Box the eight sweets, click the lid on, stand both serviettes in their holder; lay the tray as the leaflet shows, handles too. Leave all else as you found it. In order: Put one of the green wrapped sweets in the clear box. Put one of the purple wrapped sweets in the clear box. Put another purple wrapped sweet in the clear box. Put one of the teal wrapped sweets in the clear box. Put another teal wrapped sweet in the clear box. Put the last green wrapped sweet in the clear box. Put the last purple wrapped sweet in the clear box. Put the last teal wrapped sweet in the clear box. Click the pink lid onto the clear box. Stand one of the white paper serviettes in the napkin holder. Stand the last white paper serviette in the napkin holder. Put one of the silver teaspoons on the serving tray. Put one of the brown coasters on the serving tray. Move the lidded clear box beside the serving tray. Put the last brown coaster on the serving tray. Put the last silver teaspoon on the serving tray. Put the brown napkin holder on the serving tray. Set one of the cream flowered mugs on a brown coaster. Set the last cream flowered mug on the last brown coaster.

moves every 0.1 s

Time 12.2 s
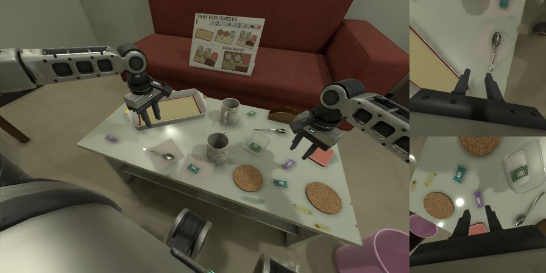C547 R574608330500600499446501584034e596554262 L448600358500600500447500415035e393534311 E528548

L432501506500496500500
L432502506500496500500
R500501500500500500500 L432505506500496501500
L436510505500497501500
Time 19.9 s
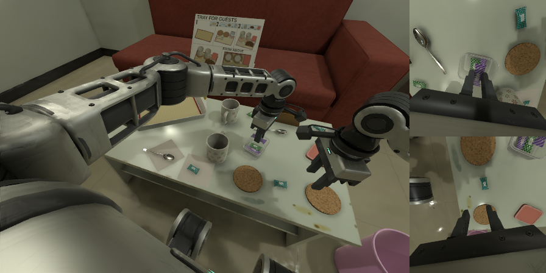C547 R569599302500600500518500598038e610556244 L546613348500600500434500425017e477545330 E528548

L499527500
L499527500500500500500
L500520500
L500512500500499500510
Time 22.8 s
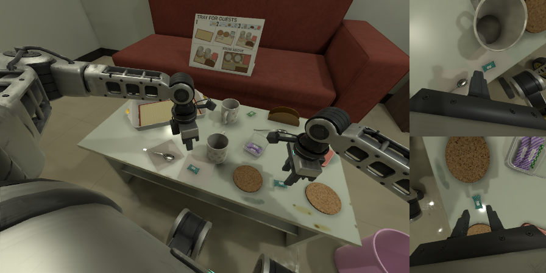C547 R560617312500600499519501598038e600564252 L484610336502600494528494404000e413541327 E528548

R500533500
R500523500
R500513500500500500479
R500505500
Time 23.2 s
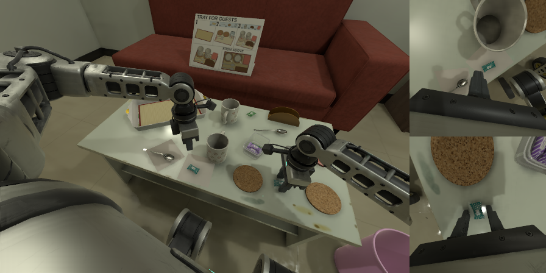C547 R560627312500600499520501598032e599568251 L484610336502600494528494404000e413541327 E528548

R500501500
R500500500501500500494
R500498501
R499485505500502500500
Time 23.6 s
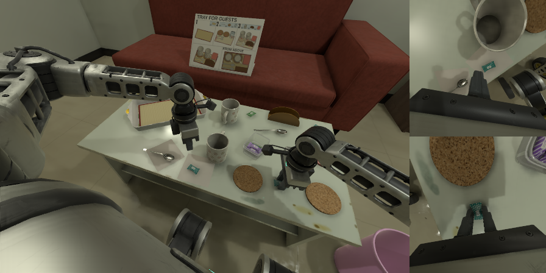C547 R560628312500600500520500598020e599568251 L484610336502600494528494404000e413541327 E528548

R496470512500505501500
R490467532501512504500
R484472552502520507500
R480479562503524508500
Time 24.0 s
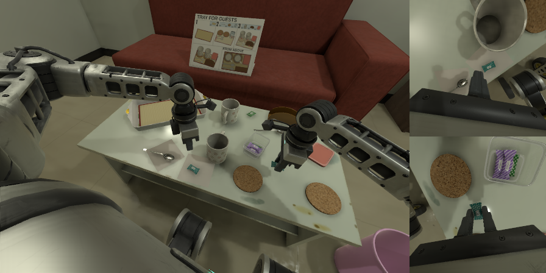C547 R556615326494600502537501593020e593563261 L484610336502600494528494404000e413541327 E528548

R480485564505524507500
R484490555505521505500
R488493542504516504500
R494497524503509502500
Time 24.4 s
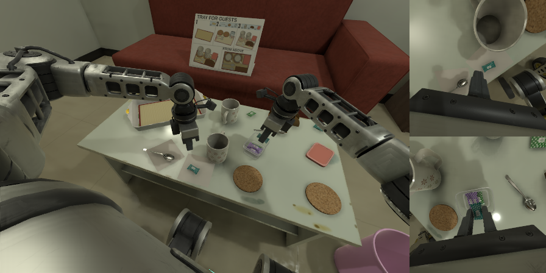C547 R549610349487599510564501577020e576557274 L484610336502600494528494404000e413541327 E528548

hold
hold
hold
hold
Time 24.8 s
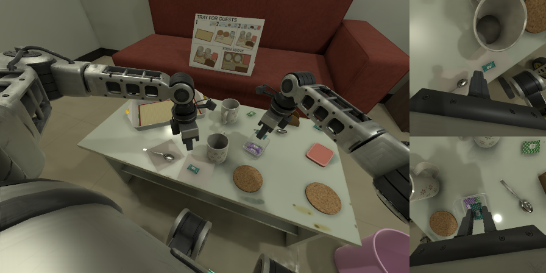C547 R549609351487598512566500575020e574557275 L484610336502600494528494404000e413541327 E528548

R501516500
R502530499
R501529499
R501519500500500500510
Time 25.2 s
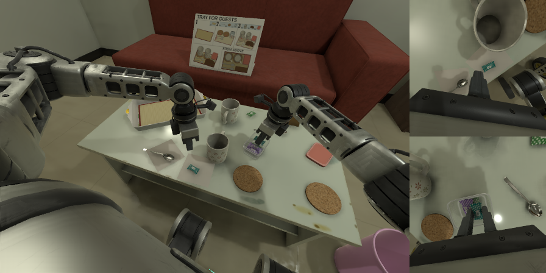C547 R549619351487598511566500575020e572560274 L484610336502600494528494404000e413541327 E528548

R500511500499500500506
hold
hold
R501497500
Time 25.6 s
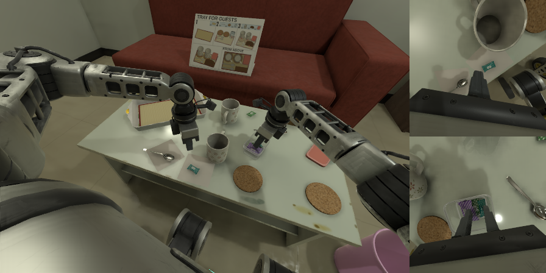C547 R549622351487599511566501575026e571561275 L484610336502600494528494404000e413541327 E528548

R503485498e511494499
R505470495501500500507e521490496
R510458484
R514452473500500500510
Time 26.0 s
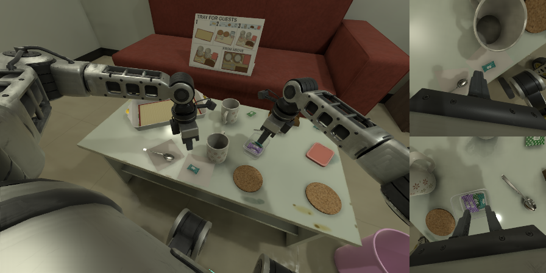C547 R551610348487598512566500575033e580558272 L484609336502600494528494404000e413541327 E528548

R518454463
R519458456499500500511
R521462453
R520465453499500500505
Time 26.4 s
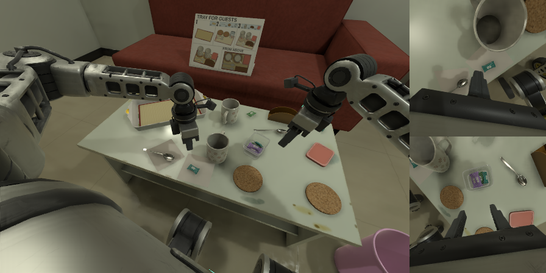C547 R560591330487598512566499575054e597556260 L484610336502600494528494404000e413541327 E528548

R517471460
R512478471e520488481
R506489484e512489489
R502497495
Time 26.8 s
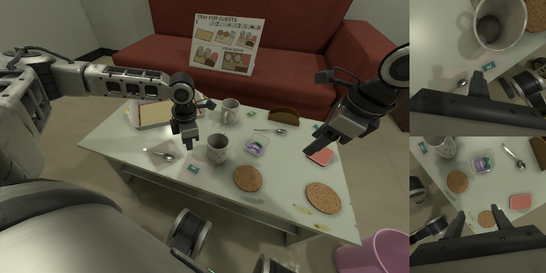C547 R565581316488599512566499575059e606552252 L484610336502600494528494404000e413541327 E528548

hold
R500500500
L500503500500498500500
L498517498500492500500
